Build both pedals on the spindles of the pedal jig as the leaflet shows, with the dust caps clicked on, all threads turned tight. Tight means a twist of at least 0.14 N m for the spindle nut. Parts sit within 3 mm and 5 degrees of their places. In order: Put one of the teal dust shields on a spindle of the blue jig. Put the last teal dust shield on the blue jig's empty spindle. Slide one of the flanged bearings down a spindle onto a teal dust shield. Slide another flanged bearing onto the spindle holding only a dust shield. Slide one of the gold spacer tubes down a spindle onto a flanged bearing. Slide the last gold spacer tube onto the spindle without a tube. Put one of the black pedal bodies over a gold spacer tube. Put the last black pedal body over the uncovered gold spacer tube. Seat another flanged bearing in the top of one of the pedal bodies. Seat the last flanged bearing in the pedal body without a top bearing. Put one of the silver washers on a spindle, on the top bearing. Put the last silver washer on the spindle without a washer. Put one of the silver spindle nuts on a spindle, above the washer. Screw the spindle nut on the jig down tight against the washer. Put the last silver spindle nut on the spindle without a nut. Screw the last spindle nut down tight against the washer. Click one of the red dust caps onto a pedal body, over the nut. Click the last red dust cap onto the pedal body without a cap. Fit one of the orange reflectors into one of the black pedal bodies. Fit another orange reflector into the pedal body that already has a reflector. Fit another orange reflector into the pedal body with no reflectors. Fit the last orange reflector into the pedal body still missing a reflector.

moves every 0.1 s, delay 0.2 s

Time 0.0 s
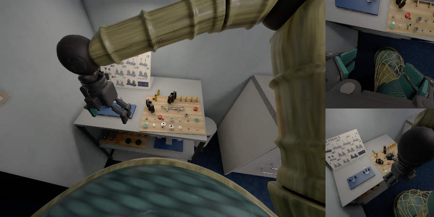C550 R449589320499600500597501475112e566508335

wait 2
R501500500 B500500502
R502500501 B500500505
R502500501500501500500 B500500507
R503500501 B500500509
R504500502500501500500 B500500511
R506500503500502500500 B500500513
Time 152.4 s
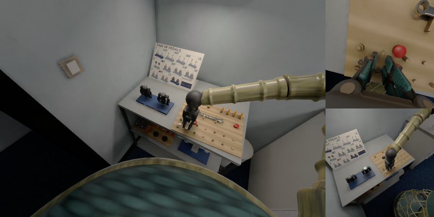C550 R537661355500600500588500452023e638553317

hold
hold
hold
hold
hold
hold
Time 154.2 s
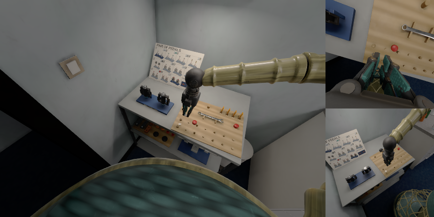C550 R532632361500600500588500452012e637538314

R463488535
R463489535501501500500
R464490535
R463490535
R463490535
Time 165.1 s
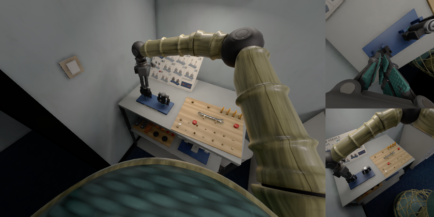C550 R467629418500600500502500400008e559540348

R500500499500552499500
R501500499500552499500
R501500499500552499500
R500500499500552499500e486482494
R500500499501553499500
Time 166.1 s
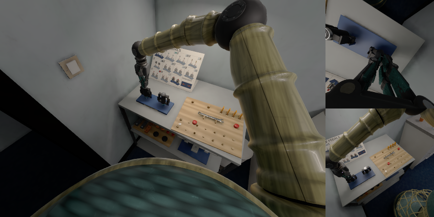C550 R467629418499600500409499541008e547524343

R501500499500555498500
R501500499500550498500
R501500499500539498500e494497497
R501500499500526498500e503503501
R501500499500512499500
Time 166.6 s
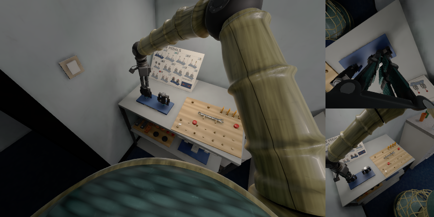C550 R467629418499600500484500599008e538516339

hold
hold
R501500499500500500512
hold
hold
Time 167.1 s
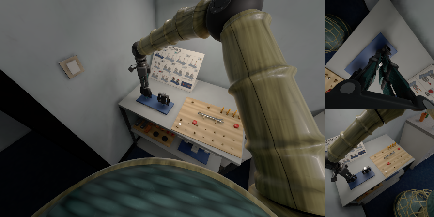C550 R467629418499600500501500600008e538516339

hold
R499499499500495499500e506505503
R499499499500482500500e521517510
R500500501500469500500e530527514
R502501501499457500500
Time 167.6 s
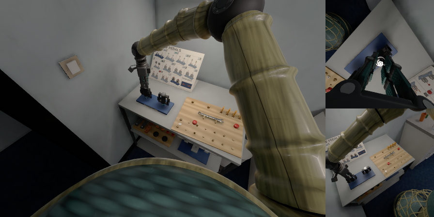C550 R467629418500600500489500599020e543519341

R500501500499450501500
R498499500500449501500
R500499500500449500500
R501500500500448500500
R500501500499448501500
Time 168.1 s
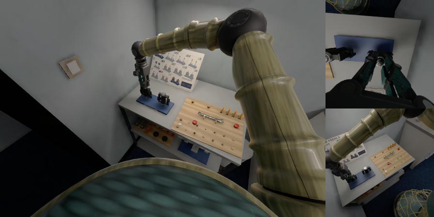C550 R467629418500600500421500561020e552529345

R499500500499448501500
R500500500500448500500
R500500500500448500500
R500500499500448500500e505511503
R500500499499448501500
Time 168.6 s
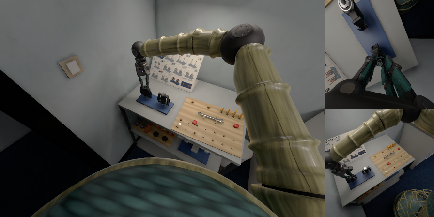C550 R467629418500600500406500466020e558538347

R499500500499448501500
R500500501500448500500
R500500500500449500500
R500500499500449500500
R500500499499448500500
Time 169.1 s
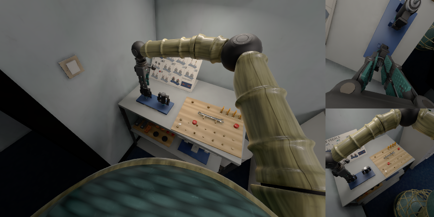C550 R467629418500600500487500401020e562546349

R500500500499448500500
R500500501500448501500
R499500499500449501500
R500500499500450500500
R499500500499451500500
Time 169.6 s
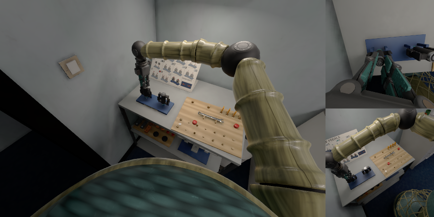C550 R467629418499600500569500428020e564551350

R499500500499451500500
R500500500500451500500
R500499500500452500500
R500500500500460500500
R500501500500470500500
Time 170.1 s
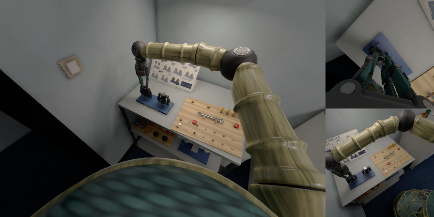C550 R467629418500600500599500514020e564555350

R500500500500484500500
R500499499500495500500
hold
R500500500
R500500500500500500480
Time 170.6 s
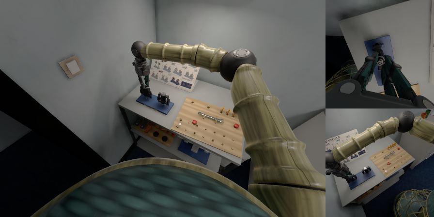C550 R467629418500600500587500549020e565557351

R500500500
hold
hold
R500500499500503500500
R500500499500514500500
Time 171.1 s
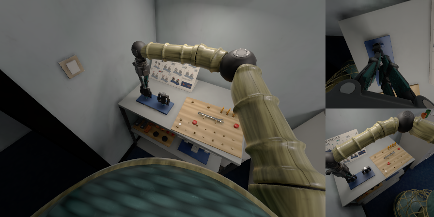C550 R467629418500600500587500549008e565557350

R500500499500527500500
R500500499500538500500
R500500499500546499500
R500500499500550499500
R500500499501550499500
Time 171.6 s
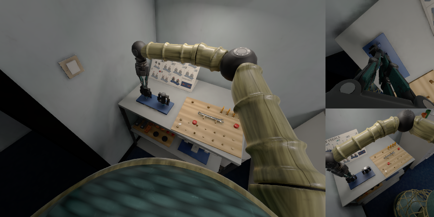C550 R467629418500600500600500505008e565556350

R500500499501550499500e497487498
R500500499500550500500
R500500499500551500500
R500500499500552499500
R500500499500552499500
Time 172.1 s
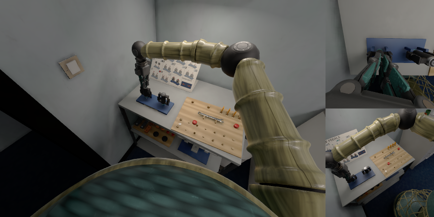C550 R467629418499600500562500422008e563551350

R500500499501552499500
R500500499501552499500
R500500499500553499500
R500500499500553499500
R500500499500552499500
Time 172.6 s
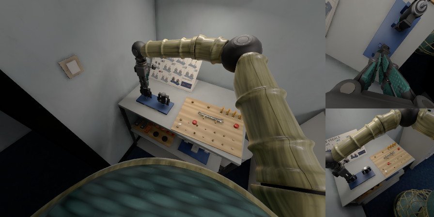C550 R467629418499600500469500405008e562546349

R500500499500552499500e493484496
R500500499500553499500
R500500499500552499500
R500500499500552499500
R500500499500552499500
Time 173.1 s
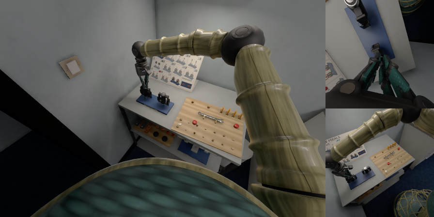C550 R467629418499600500403499475008e558539348

R500500499500552499500
R500500499500552499500
R500500499500552498500e485481493
R500500499500552498500
R500500499500552499500
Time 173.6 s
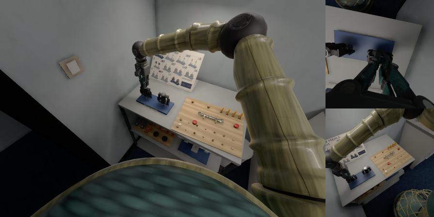C550 R467629418499600500427499568008e554531346

R501500499500545499500
R501500499500534499500
R501500499500520499500
hold
R501500499500501499500
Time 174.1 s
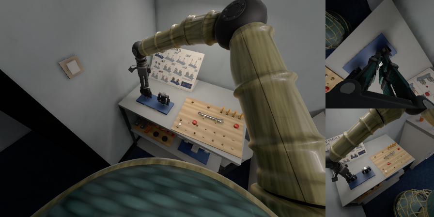C550 R467629418499600500498500600008e547523343

hold
R500500499500500499512
hold
hold
R500499500
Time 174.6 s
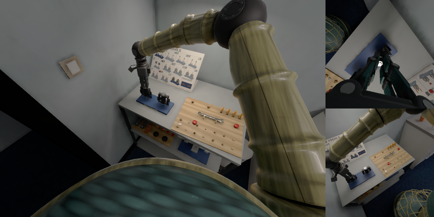C550 R467629418500600500502500600020e546523342

R500499500500499500500
R500499500500490500500
R500500500500477500500
R500500500499464500500
R500500500499454500500
R500500500500449501500e512513505
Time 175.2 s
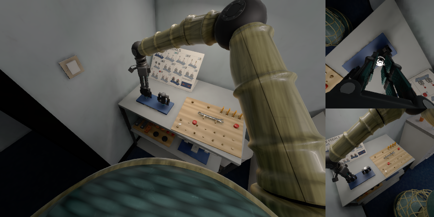C550 R467629418500600500485500599020e547524343

R500500500500448501500
R500499500500448500500
R500500500500448500500
R500501500499448501500
R500501499499448500500
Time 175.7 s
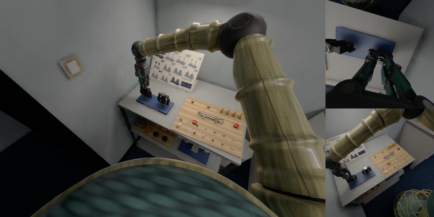C550 R467629418500600500411500545020e554532346

R500500500500448500500
R500500500500448501500
R500500500499449501500
R500500499499449500500
R499499500500448500500
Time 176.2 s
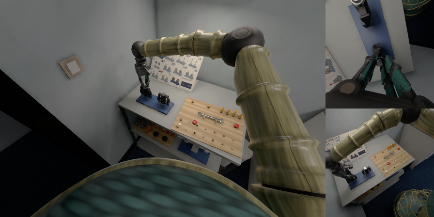C550 R467629418500600500414500449020e559540348

R499500500500448500500
R500500500500448501500
R501500500499448500500
R500500499499448500500
R499500500500448500500
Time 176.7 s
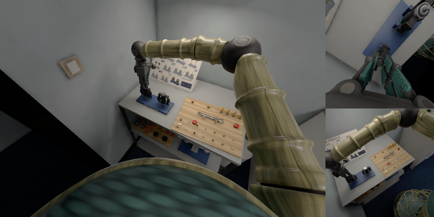C550 R467629418500600500505500400020e563548349

R499500500500449500500
R500500500499450500500
R500500500499450501500
R500500500500450501500
R500500499500451500500
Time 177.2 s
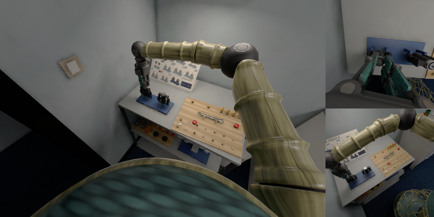C550 R467629418500600500580500441020e564553350

R499499499500451500500
R499500500500455500500
R500500500500464500500
R501500500500476500500
R500500500500489500500
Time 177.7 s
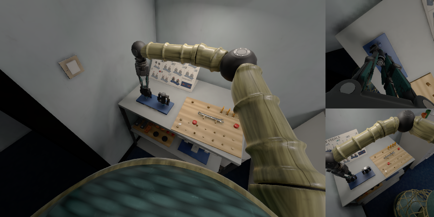C550 R467629418500600500596500528020e565557351

hold
hold
hold
R501500500500500500480
hold
